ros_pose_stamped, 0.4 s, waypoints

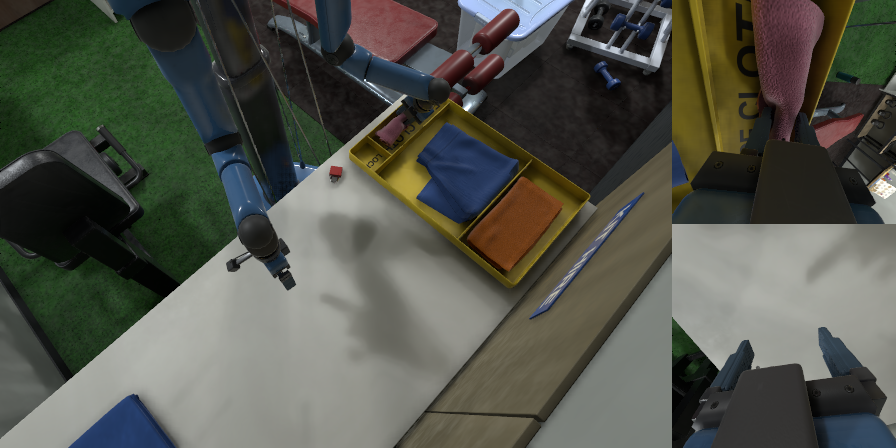R 410 -337 158, 11 0 -99, 98 -14 10, 94. L 259 352 34, -45 1 -89, -89 1 45, 35. Base. Camera 783 -437 1206, -31 26 -91, 70 71 -4
right_pose: {position: {x: 0.4100, y: -0.3371, z: 0.1582}, orientation: {x: 0.755, y: 0.653, z: 0.039, w: 0.036}}
right_gripper: {position: 0.0939}
left_pose: {position: {x: 0.2590, y: 0.3523, z: 0.0342}, orientation: {x: 0.686, y: -0.691, z: -0.165, w: 0.161}}
left_gripper: {position: 0.0355}
base: {forward: 0.0000, left: 0.0000, turn_left: 0.000}

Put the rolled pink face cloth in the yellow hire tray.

right_pose: {position: {x: 0.4101, y: -0.3371, z: 0.1583}, orientation: {x: 0.755, y: 0.653, z: 0.039, w: 0.036}}
left_pose: {position: {x: 0.2685, y: 0.3521, z: 0.0375}, orientation: {x: 0.688, y: -0.694, z: -0.148, w: 0.149}}
left_gripper: {position: 0.0399}
